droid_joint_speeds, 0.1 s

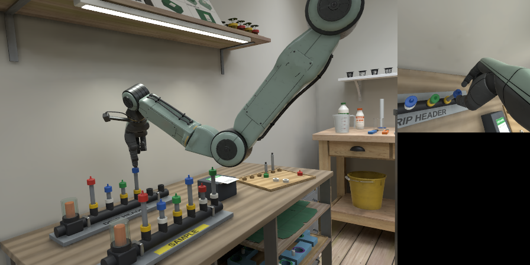R joints 0 34 90 -30 -97 41, 741 -86 190, 2 -3 -100, 62 -78 4, 15, tips 19 32 148, 20 80 150, 8 52 90, -13 48 80. Torso joints 655. Base. Camera 102 762 378, 40 -91 -10, -92 -40 -6

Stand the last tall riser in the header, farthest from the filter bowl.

[0.21, -0.16, 0.29, 0.10, -0.02, -0.21, 0.87, 0.000, 0.000, 0.000, 0.000, 0.000, 0.000, 0.000, 0.000, 0.000, 0.000, 0.000, 0.000, 0.000, 0.000, 0.000, 0.00]
